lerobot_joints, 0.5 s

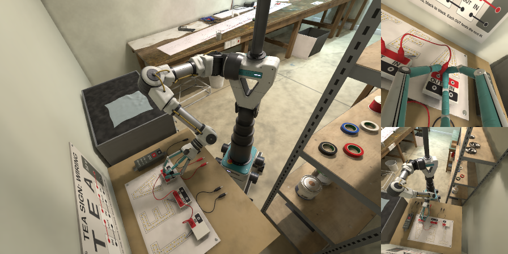R joints 109 23 -134 121 -146 96 51, 595 -219 59, 78 -43 -45, -49 -87 -4, 7, tips 0 -14 199, 4 6 197, -5 6 197. Torso joints 313. Base. Camera 860 178 835, -56 -42 -72, -50 86 -11
{"j1.pos": 109.2, "j2.pos": 23.3, "j3.pos": -133.5, "j4.pos": 120.9, "j5.pos": -145.8, "j6.pos": 95.8, "j7.pos": 51.4, "grip.pos": 4, "thumb_x.pos": 0.0, "thumb_y.pos": -13.9, "thumb_z.pos": 198.6, "index_x.pos": 3.9, "index_y.pos": 6.4, "index_z.pos": 196.5, "middle_x.pos": -4.7, "middle_y.pos": 6.1, "middle_z.pos": 196.9, "t1.pos": 313.2, "forward.pos": 0.0, "left.pos": 0.0, "turn_left.pos": 0.0}

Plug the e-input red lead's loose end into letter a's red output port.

{"j1.pos": 108.0, "j2.pos": 23.0, "j3.pos": -133.9, "j4.pos": 120.2, "j5.pos": -146.6, "j6.pos": 95.8, "j7.pos": 51.9, "grip.pos": 0, "thumb_x.pos": 0.0, "thumb_y.pos": 2.9, "thumb_z.pos": 192.7, "index_x.pos": -7.4, "index_y.pos": -4.5, "index_z.pos": 190.9, "middle_x.pos": 7.7, "middle_y.pos": -4.7, "middle_z.pos": 190.3, "t1.pos": 313.1, "forward.pos": -0.1, "left.pos": -0.1, "turn_left.pos": 0.0}
